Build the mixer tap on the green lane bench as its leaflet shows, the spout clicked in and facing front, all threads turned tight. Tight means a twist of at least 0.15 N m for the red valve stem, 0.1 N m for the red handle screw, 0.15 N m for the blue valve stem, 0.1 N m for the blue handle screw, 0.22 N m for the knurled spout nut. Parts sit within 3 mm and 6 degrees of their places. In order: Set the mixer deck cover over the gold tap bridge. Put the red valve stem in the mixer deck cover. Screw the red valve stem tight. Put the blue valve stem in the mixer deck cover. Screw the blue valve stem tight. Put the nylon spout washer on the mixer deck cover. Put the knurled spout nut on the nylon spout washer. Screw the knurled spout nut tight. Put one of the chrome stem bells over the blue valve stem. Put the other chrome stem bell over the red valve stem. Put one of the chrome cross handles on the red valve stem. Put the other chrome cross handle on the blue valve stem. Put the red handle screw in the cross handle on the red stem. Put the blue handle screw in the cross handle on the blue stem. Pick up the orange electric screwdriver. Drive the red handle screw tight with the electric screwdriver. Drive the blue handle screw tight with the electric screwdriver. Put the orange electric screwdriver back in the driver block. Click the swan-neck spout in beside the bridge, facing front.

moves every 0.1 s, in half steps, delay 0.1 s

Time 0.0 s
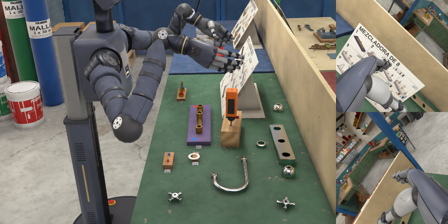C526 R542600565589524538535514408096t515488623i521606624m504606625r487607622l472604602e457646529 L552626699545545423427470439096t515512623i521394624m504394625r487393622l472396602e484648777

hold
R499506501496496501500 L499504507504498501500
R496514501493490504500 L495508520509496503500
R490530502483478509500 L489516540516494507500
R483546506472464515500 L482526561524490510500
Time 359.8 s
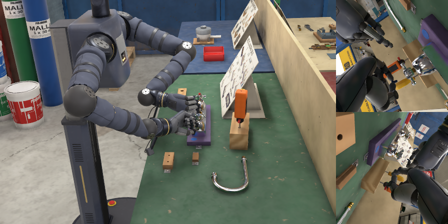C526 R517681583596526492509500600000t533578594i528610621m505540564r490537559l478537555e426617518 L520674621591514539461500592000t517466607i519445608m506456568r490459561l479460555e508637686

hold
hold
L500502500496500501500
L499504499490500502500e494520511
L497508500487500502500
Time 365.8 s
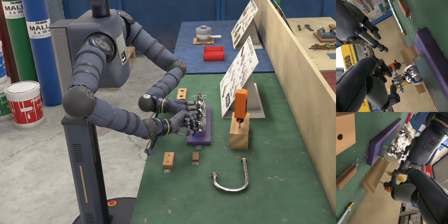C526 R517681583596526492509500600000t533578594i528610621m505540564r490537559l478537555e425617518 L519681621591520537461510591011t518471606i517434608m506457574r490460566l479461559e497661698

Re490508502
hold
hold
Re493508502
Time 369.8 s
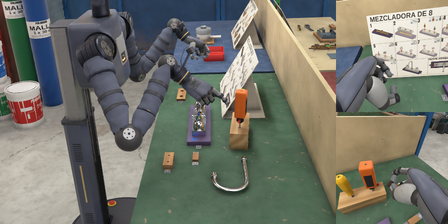C526 R530659600547582533561497421000t533578594i528610621m505540564r490537559l478537555e454667550 L528666743510587451402500479011t518471606i517434608m506457574r490460566l479461559e446681748

R503490517519554460500e498552579
R506492520516556457500e497550589
R507494524511556457500e501542593
R512496531506554456500e496542610
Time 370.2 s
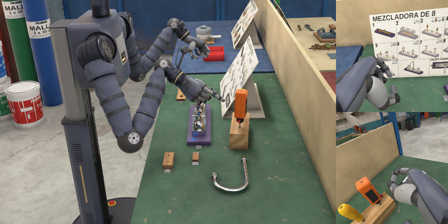C526 R532656603579559518524498403000t533578594i528610621m505540564r490537559l478537555e453678566 L528666744511586451402500479011t518471606i517434608m506457574r490460566l479461559e446681749

R515502534502552458500e493538613
R516504532500546463500e501522599
R515502528498536470500e504510576
R510500518498524479500e501506557
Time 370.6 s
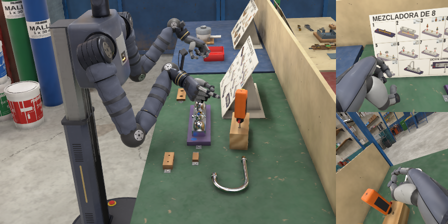C526 R535655608594533486486499401000t533578594i528610621m505540564r490537559l478537555e453684588 L528666744511586451402500479011t518471606i517434608m506457574r490460566l479461559e446681748

R506500508498514487500e498504534
R501500501
hold
hold
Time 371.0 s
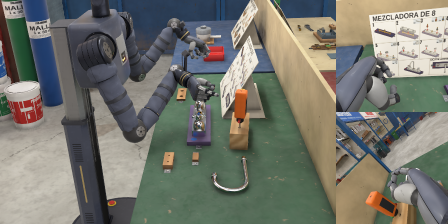C526 R537654611594522474474500404000t533578594i528610621m505540564r490537559l478537555e454685597 L528666744511586451402500479011t518471606i517434608m506456574r490460566l479461559e446681749

Rt500499503i500500501m500500501
Rt498485515i498499502m500499513r500499503l501500501
Rt493456530i495498503m500510541r500499528l502496513
Rt489433528i494496502m499541556r497527558l500507541
Rt486427514i495496502m499564546r497560557l495541552
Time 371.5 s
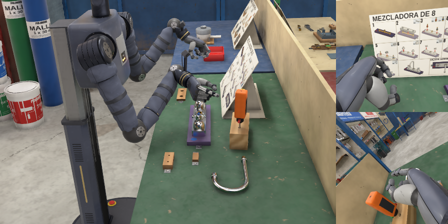C526 R537654611594522474474500404000t531563610i526610623m505538580r491535566l479536558e453685597 L528666744511586451402500479011t518471606i517434608m506457574r490460566l479461559e446681749

Rt488451501m499555521r497570532l493569532
Rt492473496l496555508
Rm500511499r500518498l497530493
Rr500505499l499510496
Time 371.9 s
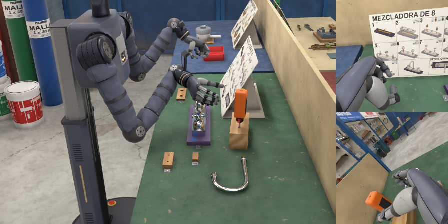C526 R537654611594522474474500403096t516492624i521605624m504602626r487602623l473593607e453685596 L529666744511586451402500479011t518471606i517434608m506457574r490460566l479461559e446681749

hold
Rl500503499
hold
hold
hold
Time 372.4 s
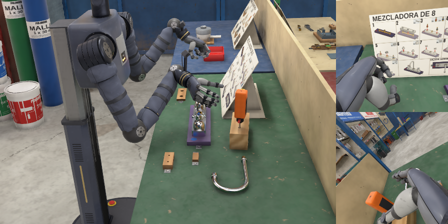C526 R537654611594522474474500404096t515488623i521606624m504606625r487607622l473603603e453685596 L529666744511586451402500479011t518471606i517434608m506457574r490460566l479461559e446681749

hold
Rl499501499
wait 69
R503502500t500512501i500489501m500493500r500493500l500493504
R507506498t500516501i500485501m500488500r500488500l500489505
R513510498t500515501i500486501m500488500r500489500l500490504
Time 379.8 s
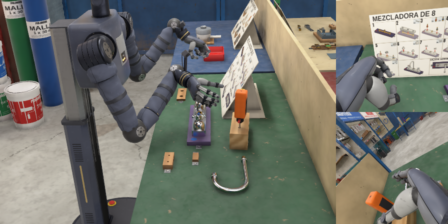C526 R537655611594522474474500403096t515491624i521603625m504605625r487605622l472599605e454685597 L528666744511586451402500479011t518471606i518434608m506457574r490460566l479461559e446681749

R518514498500502500500t500505500i500496500m500488500r500489500
R524516498t500505500i500496500m500495500r500495500
R527518498500502500500i500497500m500495500r500496500
R528518497500504500500t500501500i500501500m499500500r500496500
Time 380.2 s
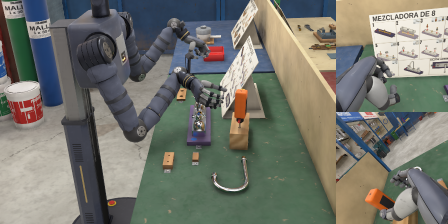C526 R541658610594522474473500404071t515504624i521590626m504590625r487591622l472589609e454685597 L528666744511586451402500479011t518471606i517434608m506457574r490460566l479461559e446681749

R530518495t500504500i500499500m500498500
R531516494t500501500i500498500m500498500
R532514492t500504500i500498500m500499500
R534510491t500499500i500499500m500498500
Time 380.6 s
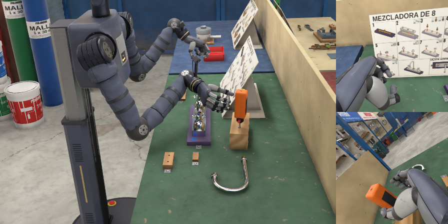C526 R547661609593522472471500404065t515508624i521588626m504588626r487587622l472589609e457684598 L529666744511586451402500479011t518471606i517434608m506456574r490460566l479461559e446681749

R535508490
R532508490e521490495
R528506491
R521504493
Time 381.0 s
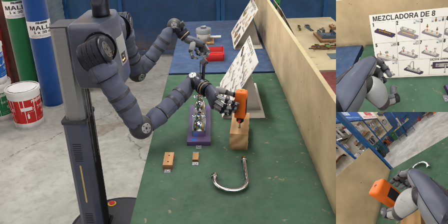C526 R555663607593522472471500404064t515508624i521587626m504586626r487587622l472589609e461682598 L528666744511586451402500479011t518471606i517434608m506456574r490460566l479461559e446681749

R513502496
hold
R500500500
hold
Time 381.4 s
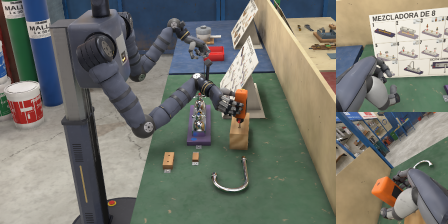C526 R558664606593522472471500404064t515508624i521587626m504586626r487587622l472589609e462681598 L528666744511586451402500479011t518471606i517434608m506457574r490460566l479461559e446681749

hold
Rt500505500i500496500m500495500r500495500l500494500
hold
Ri500496500m500495500r500495500l500495500
Rt500504500i500496500m500495500r500495500l500495500
Rt500504500i500495500m500495500r500495500l500495500
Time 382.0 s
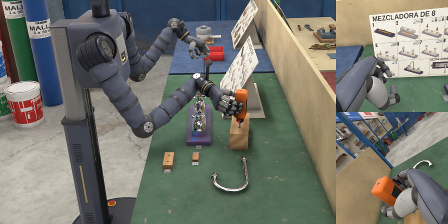C526 R558664606593522472471500404056t515512624i521583626m504581626r487582622l473583609e462681598 L529666744511586451402500479011t518471606i517434608m506457574r490460566l479461559e446681748

Rt500504500i500495500m500495500r500495500l500495500
Rt500504500i500495500m500494500r500495500l500495500
Rt500504500i500494500m500499500r500495500l500495500
Rt500504500i500494500r500499500l500495500
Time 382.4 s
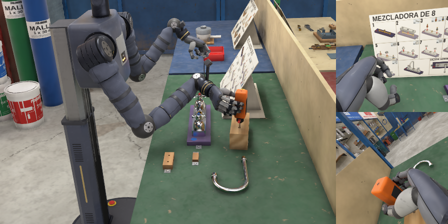C526 R558664606593522472471500404046t515516624i521577626m504576626r487576622l472577609e462681598 L528666744511586451402500479011t518471606i518434608m506457574r490460566l479461559e446681748

R501500501t500504500i500494500l500495500
Rt500504500i500500499l501500500
Rt500505499i500495499m500498499r500498499l500499500
Rt501517496i499489497m500494498r500497499
Rt502527492i499482496m500491498r501496499
R500494503t503531490i499480495m500491498r501496499l500497500
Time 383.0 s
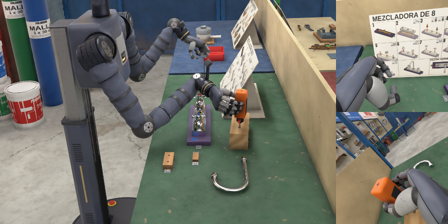C526 R558664606593522472471500404038t515521624i521574625m504575625r487575621l472574609e462681598 L528666744511586451402500479011t518471606i517434608m506457574r490460566l479461559e446681748

R500484503i500480495m500491498
R500462503r500496499
R499436501l501497500
R497424500t503531490e531482505
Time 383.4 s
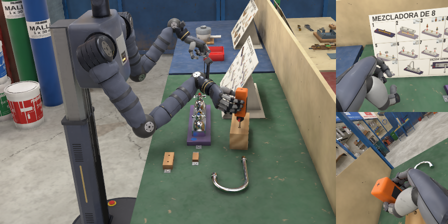C526 R558661606593523472471500404037t515522624i521573625m504574625r488574621l472574609e463681598 L529666744510586451402500479011t518471606i517434608m506456574r490460566l479461559e446681748

R499422499e534478505
R500434500e530480507
R500454500
R500474500
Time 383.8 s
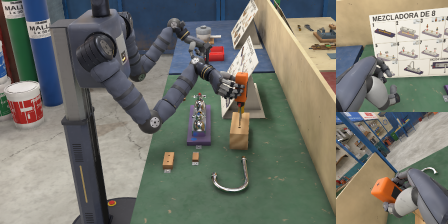C526 R558646606593523472471500404037t516522624i521573625m504573625r487574621l472573609e470677599 L529666744511586451402500479011t518471606i517434608m506456574r490460566l479461559e445681748

hold
hold
hold
Re510494487
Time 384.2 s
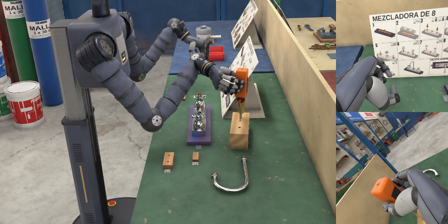C526 R558642606593523472471500404037t516522624i521573625m504573625r487574621l472573609e471676600 L529666744510586451402500479011t518471606i517434608m506457574r490460566l479461559e445681748

R499498501e525482463
Re536470449
Re537464447
Re533466454
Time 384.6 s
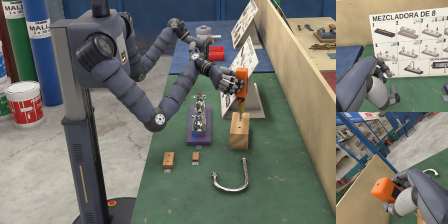C526 R558642606593522472471500404037t516522624i521573625m504573625r487574621l472573609e475673593 L529666744510586451402500479011t518471606i517434608m506456574r490460566l479461559e446681749

R499498499
hold
hold
hold
